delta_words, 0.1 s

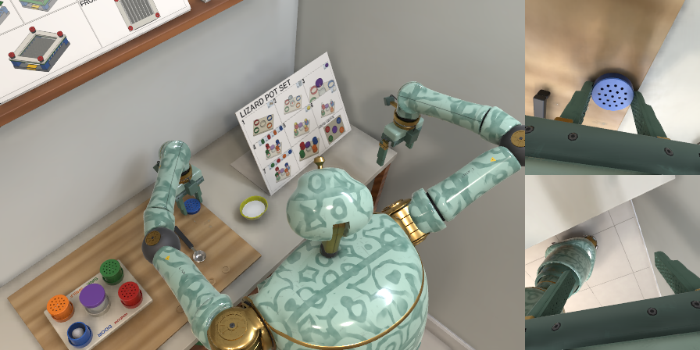R 392 1014 938, 0 100 -1, 81 1 58, 110. L -219 1175 865, 13 99 -12, 67 0 74, 53. Base. Camera 1199, 0 77 64, 100 0 0

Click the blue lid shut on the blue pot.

R right 0 L up 1 near 1 close 10
